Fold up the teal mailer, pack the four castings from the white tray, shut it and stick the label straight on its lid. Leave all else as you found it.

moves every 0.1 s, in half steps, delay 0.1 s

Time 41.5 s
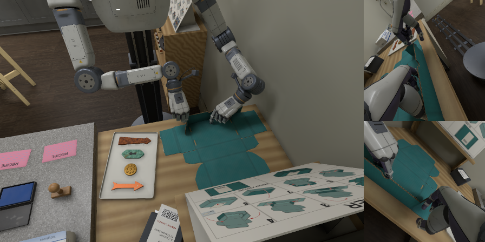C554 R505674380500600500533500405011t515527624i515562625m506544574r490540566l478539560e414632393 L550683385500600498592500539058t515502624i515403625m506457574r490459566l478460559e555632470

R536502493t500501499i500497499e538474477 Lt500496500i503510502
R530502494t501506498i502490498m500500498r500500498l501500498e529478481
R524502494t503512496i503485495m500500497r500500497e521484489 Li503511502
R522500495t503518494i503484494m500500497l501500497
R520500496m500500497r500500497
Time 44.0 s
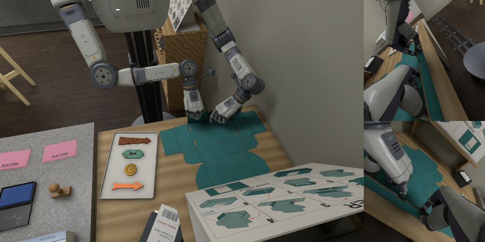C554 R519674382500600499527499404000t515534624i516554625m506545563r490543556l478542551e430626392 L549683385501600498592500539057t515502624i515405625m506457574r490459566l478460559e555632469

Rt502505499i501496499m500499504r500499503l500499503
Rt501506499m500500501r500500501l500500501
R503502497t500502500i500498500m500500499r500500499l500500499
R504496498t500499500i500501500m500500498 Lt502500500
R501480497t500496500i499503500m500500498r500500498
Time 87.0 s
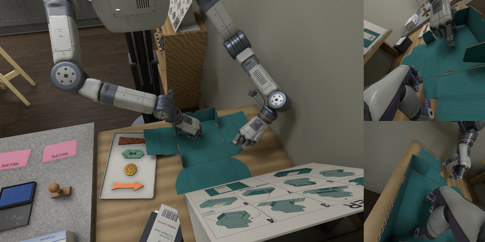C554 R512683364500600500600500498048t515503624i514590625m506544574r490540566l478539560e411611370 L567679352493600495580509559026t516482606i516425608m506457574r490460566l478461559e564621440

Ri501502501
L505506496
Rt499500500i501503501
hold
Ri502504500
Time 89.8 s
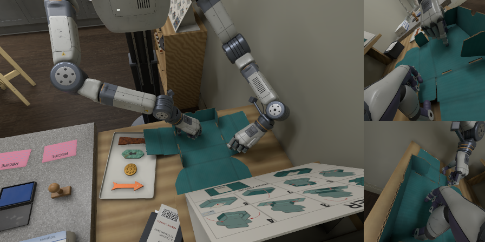C554 R512683364500600500600500497049t515502624i515589625m506544574r490540566l478539560e410611370 L563681348493600496587508548028t515484608i516425608m506457574r490460566l478461559e561620431

L454470485t503495498
Rt499500500i502508500 L449482482t503495498
L444496480502498504500t503495498
L441510479500494504500
L447528477499486507500
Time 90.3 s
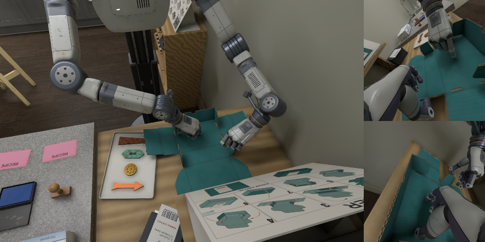C554 R512683364500600500600500497048t515504624i515591625m506544574r490540566l478539560e411611370 L552672345493600495587508549023t517479605i516425608m506457574r490460566l478461559e561621433

Rt500498500i502507500 L458538477498476510500t501501501
L468530477493468509500t500502501
Rt500498500i501507500 L472532479493462509500t499502501
Rt500499500i500505500 L480536483494462507500t499502501
Rt500506500i500496500m500500499r500500499l500500499 L484540483495462504500t499502501
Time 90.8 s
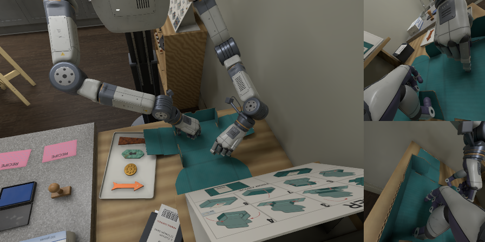C554 R512683364500600500600500497048t515504625i516591626m506544574r490540566l479539560e410611370 L543678341489599490575514564024t518480606i516425608m506457574r490460566l478461559e554628438

Rt500513500i500489500m500500497r500500497l501500497 L491540484496470502500t499501501
R496540500t501519500i501484500 L495538487498478501500t499501501
Rt501518500m500500497r500500497l501501497 L501526491501488502500t499501501
Rt501510500i501489500m500500497r500500497l501500497 Lt499501500
Rt500502500i501493500m500500497 Lt498501501
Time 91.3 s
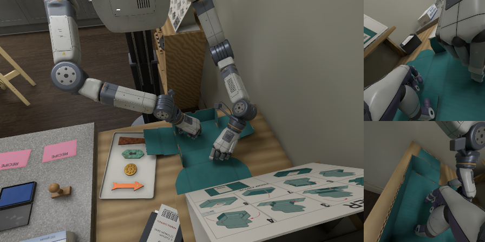C554 R513683364500600500600500498040t515511625i514588626m506544571r490540563l479539557e411611370 L540684339490598486558518579025t517481606i516425608m506457574r490460566l478461559e549633442

Rt501498500i502496500m500500497r500500497l500500498 L502514495500500500500
Rt501496500i502498500m500500497l500501498
Rt500495500i501499500r499501499l500501499 L503514497
Rt500493500i501500501m500500501l500501501 L506502498502504499500
Rr500501502l500500502 L513480501506510498500
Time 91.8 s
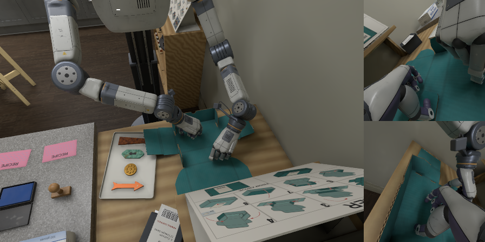C554 R513683364499600500600501498038t515512625i514588625m506544566r490541559l479540554e412611370 L540684339490598486557517580026t516481606i516425608m506457574r490460566l478461559e549633442

Rt500492500i501501501m500500503r500500503l500499503 L525456502507516495500
Rm500500503 L537438506508520494500
Ri501502500m500500503r500499502l500499502 L543442510508522494500t501500500
Rr500500502 L545448509508522494500
Rm500500502l500500501 L542462506508524494500
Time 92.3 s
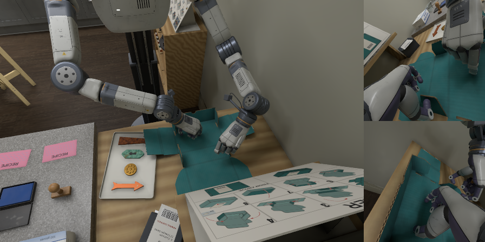C554 R513683364499600500600501498042t515509625i514588625m506544571r490540563l478539557e411611370 L546673342494600492569510572026t515482607i516425608m506457574r490460566l478461559e556628440

Rt500495500 L542474502509530492500
Rr500500501l501500501 L539484501508534492500t500500499
Rm500500501 L538490501508536492500
L530496500507528495500
hold
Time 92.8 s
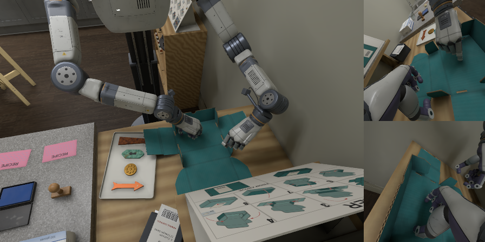C554 R513683364499600500600501498042t515509625i515588625m506544573r490541565l479539558e411611370 L554667343499600498584502554026t516482606i516425608m506457574r490460566l478461559e562620433

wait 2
L502504495500500500500
hold
Lt501501504i499496505
Lt503508512i498487514
Lt499518517i498476516
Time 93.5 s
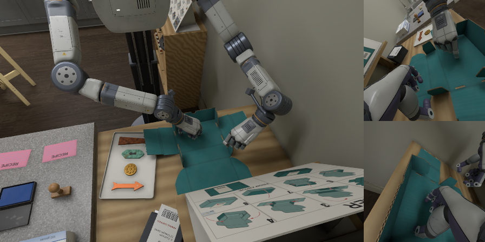C554 R513683364499600500600501498042t515509625i515588625m506544573r490541565l479539558e411611370 L556666344500600500587500549027t516482607i516424609m506457574r490460566l478461559e563618431

Lt495527513i500475510
Lt497522505
Lt500513500
Lt501505499
hold
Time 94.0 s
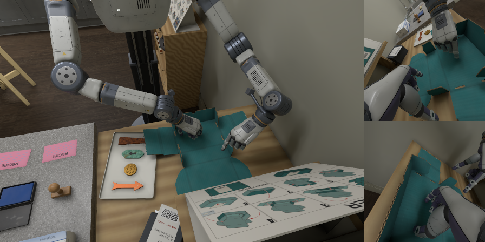C554 R513683364499600500600501498042t515509625i515588625m506544573r490541565l479539558e411611370 L556666344500600500587500549070t515511623i515395624m506457574r490460566l478461559e563618431

Lt500490501i500505501
L503502497501506502500t500489501i500512501
L503498497501510502500t500487501i500512501
L503496497501512502500t500488500i500509499
L503496497501512502500t500487500i500509499
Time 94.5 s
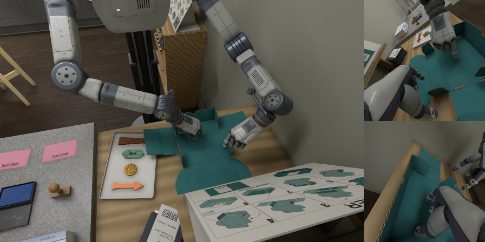C554 R513683364499600500600501498042t515509625i515588625m506544573r490541565l479539558e411611370 L556665344499600500589501545052t515500624i515408626m506457574r490460566l478461559e563618430

L503496497501514502500t500488500i500512500
L502494495499514503500t500488500i500513500
L502496495499514503500t500498500i500503500
L503498497501514502500t500492499i500507499m500500498r500500499l500500499
L503498497501512502500t500498500i500503500m500499500r500500501l501500500
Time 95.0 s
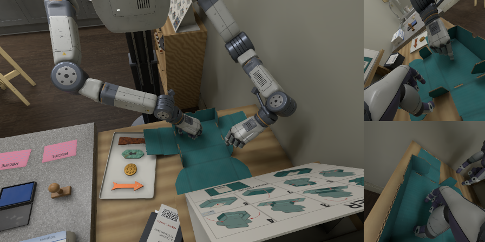C554 R513683364499600500600501498042t515509625i515588625m506544573r490541565l479539558e411611370 L556664344498600499593502536030t515484624i515422625m506457574r490460566l478461559e563616427

L503500497501510502500t500497500m500500501
L503504497501510502500t500497500i500504500m500500501r500500501
L503506497501508502500t501490499i501511499m500500497r500500497l500499498
L502508495501506502500t500497500i500503500m500500499r500500499l499500500
L502510495501504502500t500503500i500497500m500500501r500500501l500500501
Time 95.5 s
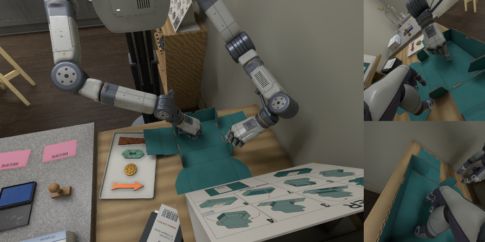C554 R513683364499600500600501498042t515508625i515588625m506544573r490541565l479539558e411611370 L556663344497600499596503527018t515477624i516431625m506456573r490460565l479461558e563614425

L502512495500504500500i499493501m500500502r500500502
L503514497
L503516497
L502520495
L502520495
